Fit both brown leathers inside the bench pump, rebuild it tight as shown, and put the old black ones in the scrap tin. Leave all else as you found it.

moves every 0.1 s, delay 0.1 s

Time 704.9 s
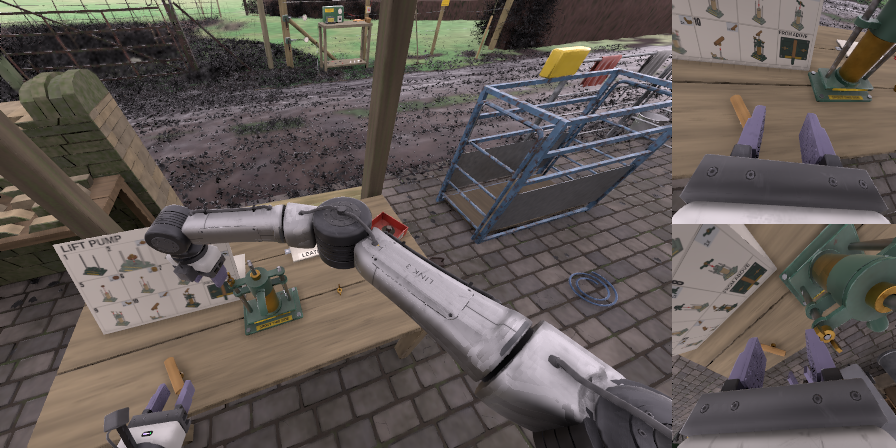C548 R421633327500600500598500479050e503582318 L409663271489537592599500512043e386608161

R528501502
R522501484500499500500
R508501472e507498505
R495501463
R489501462
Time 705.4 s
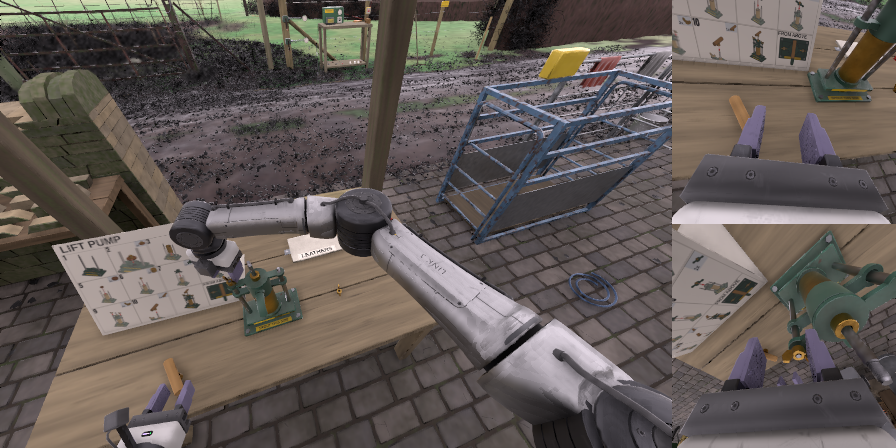C548 R429634325500600500598500480050e511582323 L409663271489537592599500512043e386608161

R480501478
R473500498
R479499516
R493499528
R505500536
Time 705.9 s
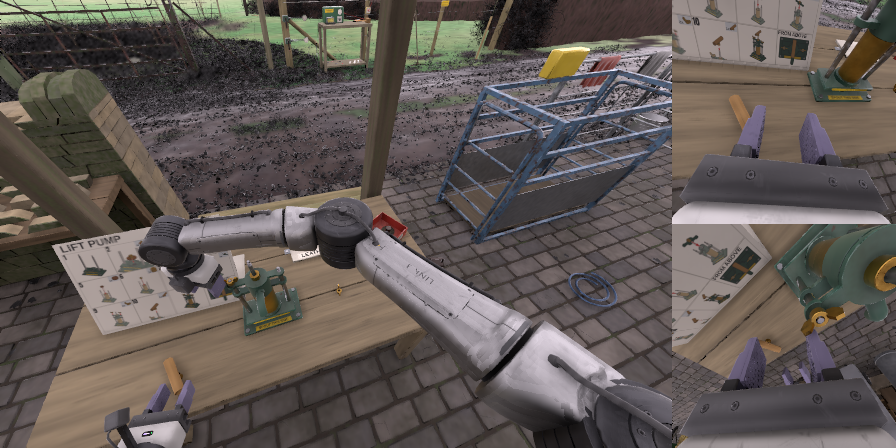C548 R420634319500600499598500480050e501583317 L409663271489538592599500512043e386608161

R511500536
R520500522
R527500502e529497522
R521501484
R508501472
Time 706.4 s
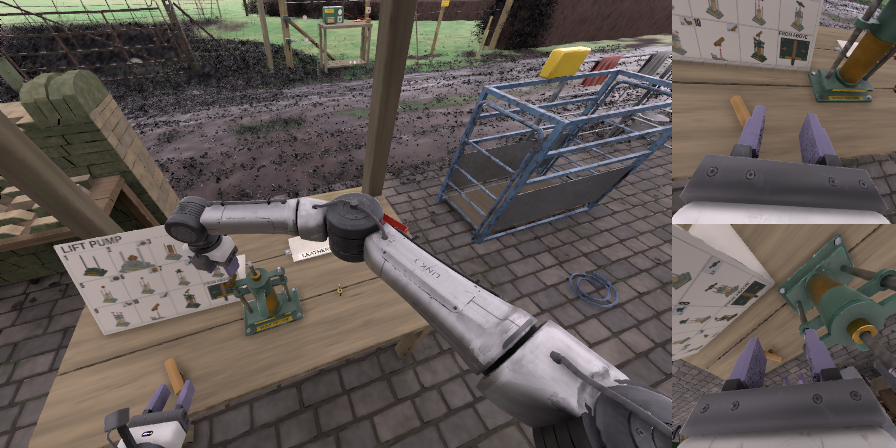C548 R427634330499600500598501480049e509583322 L408663271489537592599500512043e386608161

R496501464
R490501462
R480501477
R472500497
R479500516
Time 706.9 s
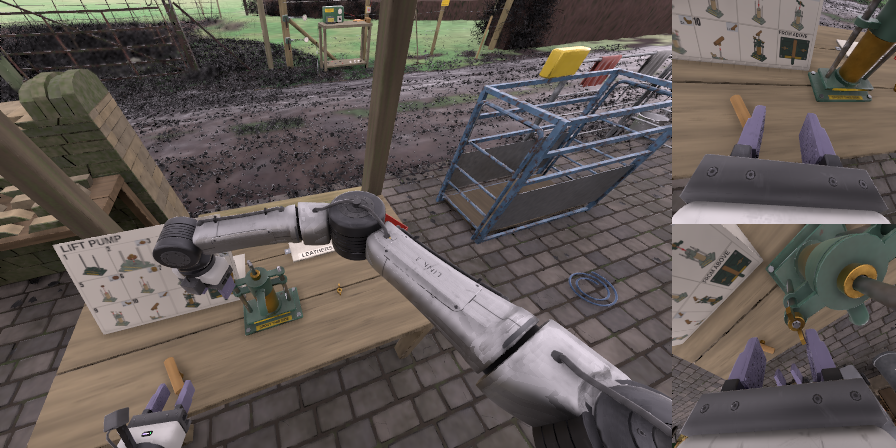C548 R425634316500600500598500480050e507583321 L409663270489538592599500512043e386608161

R493499528
R505500536
R510500536
R519500522e518495515
R528500502e531496523
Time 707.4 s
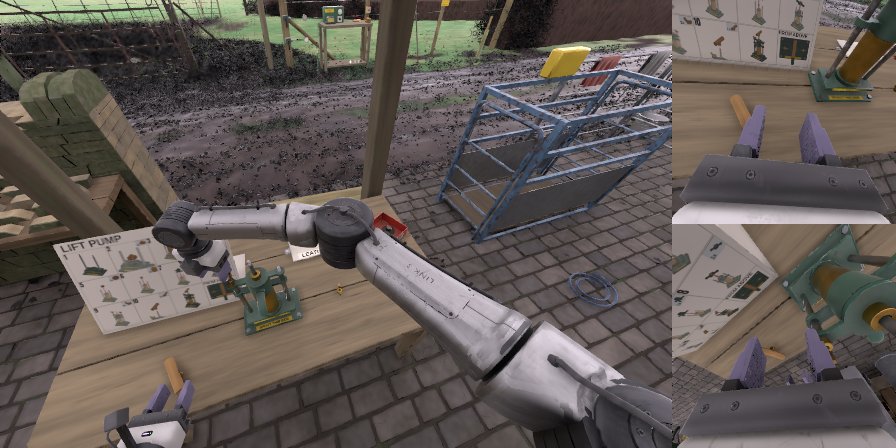C548 R423634330500600500598500479050e505582319 L409663271489537592599500512043e386608161

R522500484
R508501472
R495501464
R489500463
R480500477
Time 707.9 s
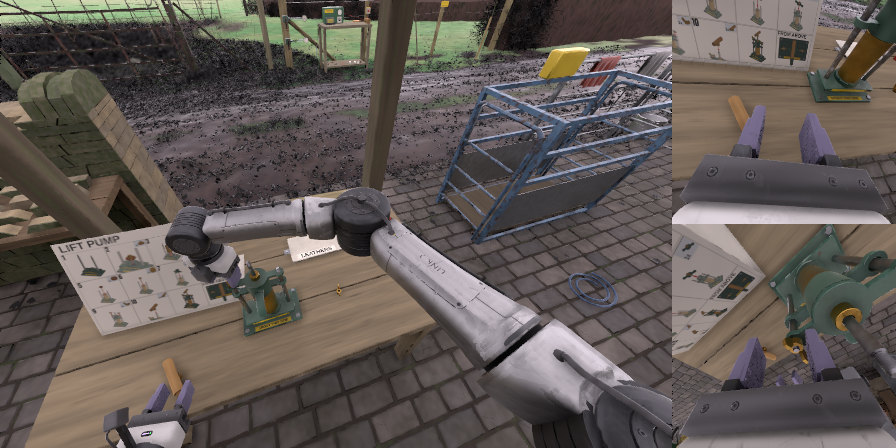C548 R428634321500600500598500480050e510582323 L409662271489537592599500512043e386607161

R473500497
R479500516
R492500528
R505500536
R511500536
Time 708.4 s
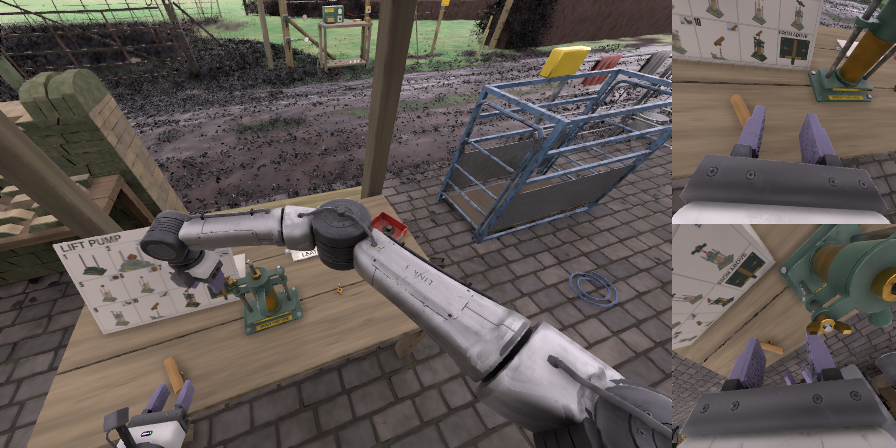C548 R420634323500600499598500480050e502583317 L409662270489538592599500512043e386607161

R520500522e518497515
R528501502e530495523
R521501483e524497517
R509501473e507501505
R505498475
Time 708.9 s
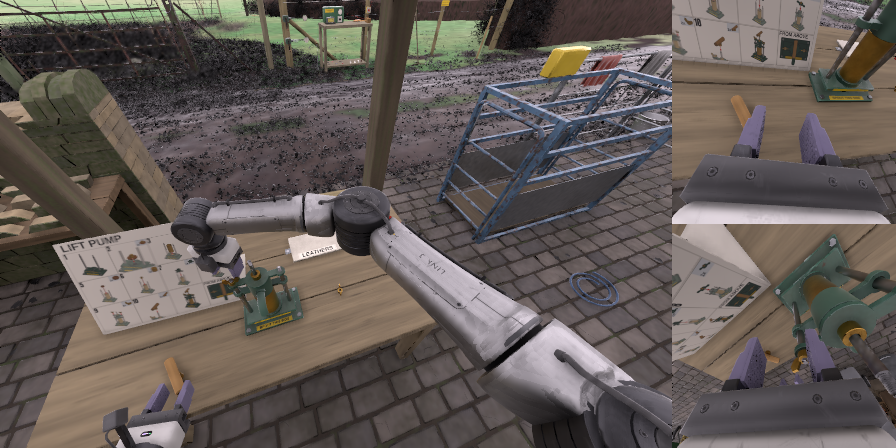C548 R429634326500600500598500480050e511582323 L409662271489537592599500512043e386607161

R509496485
R509497496
hold
hold
R499500499
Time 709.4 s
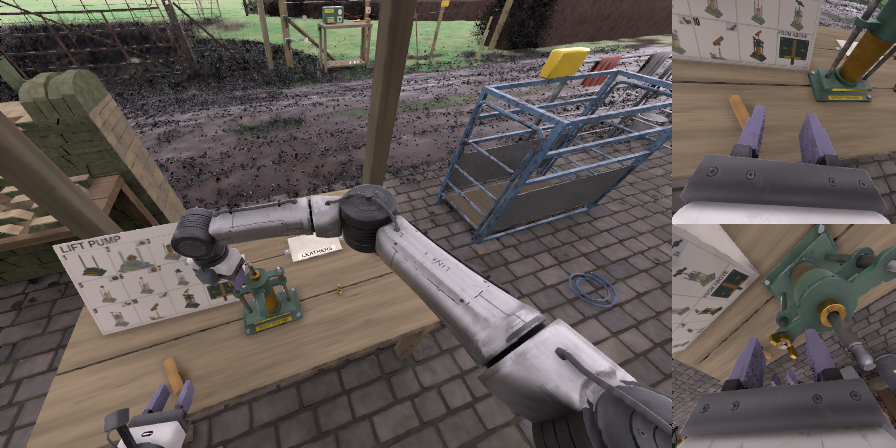C548 R432634321500600500598500480050e513582325 L409663271489537592599500512043e386608161

hold
hold
R501500500500500500462
R500500500
hold
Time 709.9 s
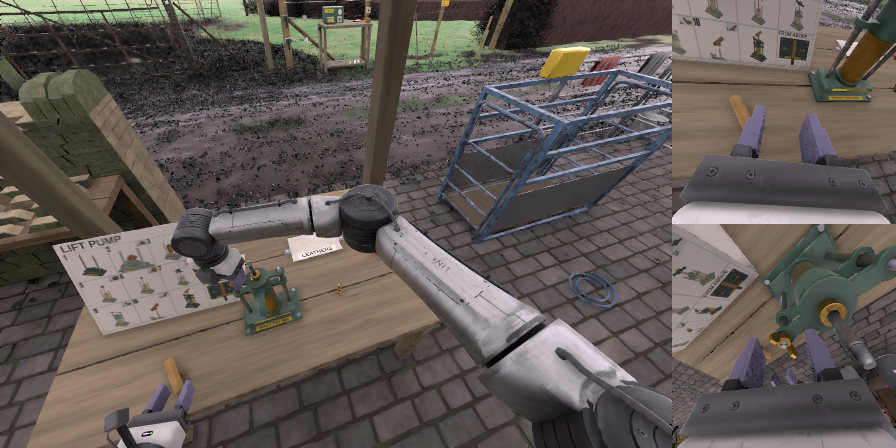C548 R432634321500600500598500480050e514582325 L409663271489537592599500512043e386608161

hold
hold
hold
hold
hold
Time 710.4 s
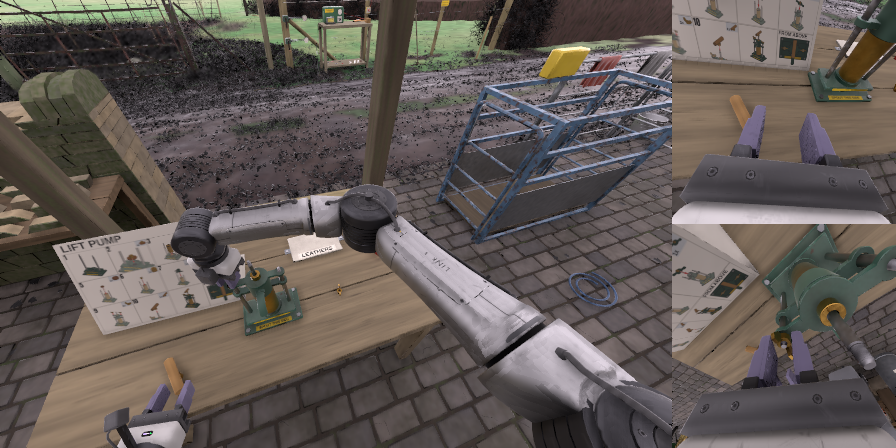C548 R432634321500600500598500480016e513582325 L409663271489537592599500512043e386608161

hold
hold
R500500500500507500500
R500500500500520500500
R500500500500530500500
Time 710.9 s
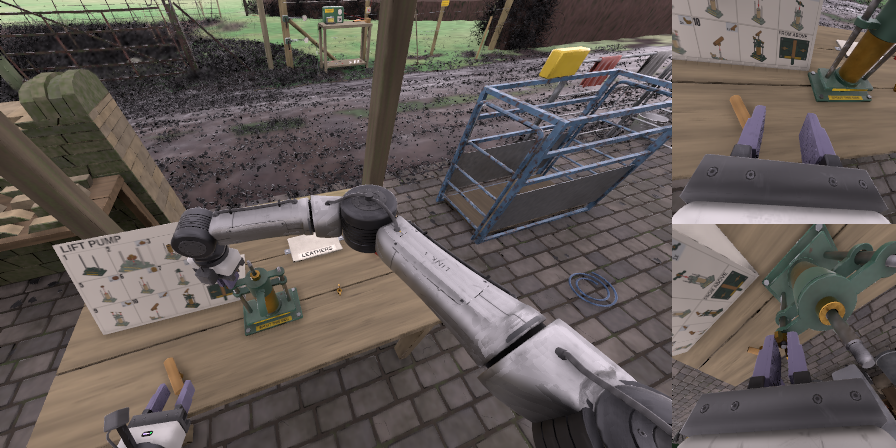C548 R432634321500600500596500473012e514582325 L409663271489537592599500512043e386608161

R500500500501534500500
R500500500501535500500
R500500500500535500500e499499500
R500500500500534500500
R500500500500534500500
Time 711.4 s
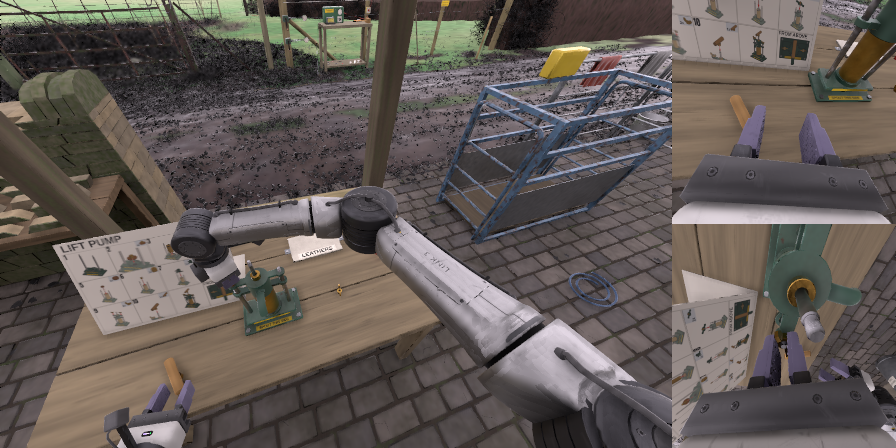C548 R432633321500600500563500423013e514583325 L409663271489537592599500512043e386608161

R500500500500535500500
R500500500500535500500
R500500500500531500500e500499500
R500500500500493500500
hold
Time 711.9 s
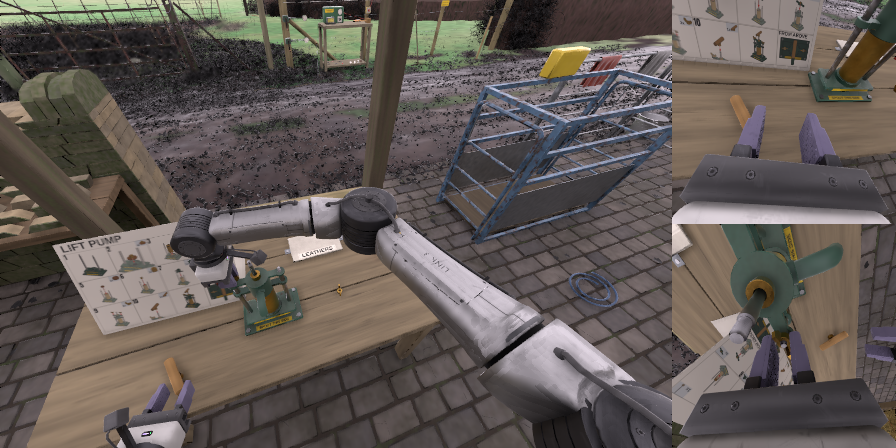C548 R432633321500600500515500401017e514583325 L409662271489537592599500512043e386608161

hold
hold
R500500500
R500500500500503500500
R500500500500512500500
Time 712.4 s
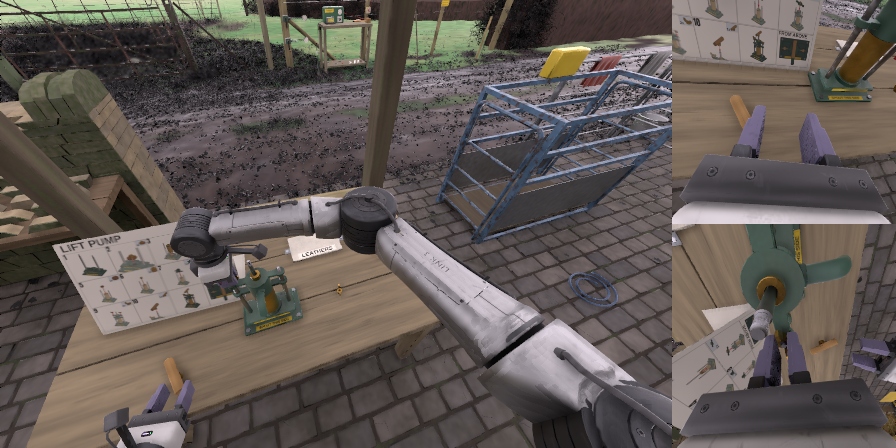C548 R432633321500600500531500405012e514583325 L409662271489537592599500512043e386608161

R500500500500521500500
R501500500500526500500
R501500500500526500500
R501500500500495500500
hold
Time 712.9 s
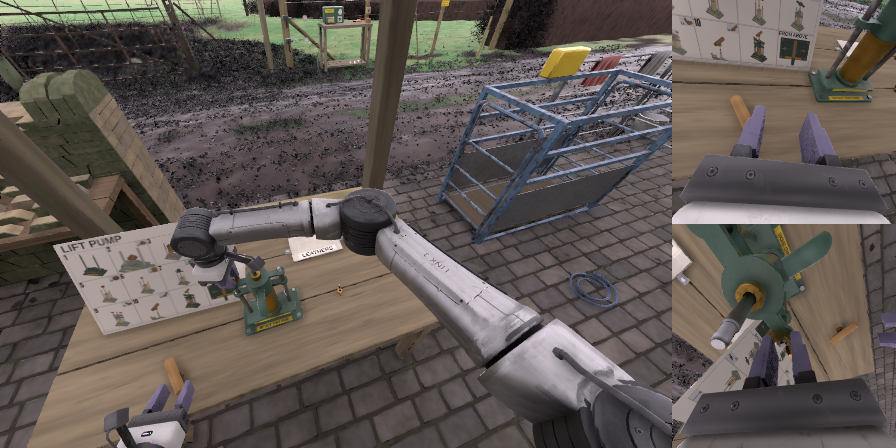C548 R432633321499600500499500400018e514584325 L409662271489537592599500512043e386608161

hold
hold
hold
R501500500500500500500
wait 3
R500500500500500500500
hold
hold
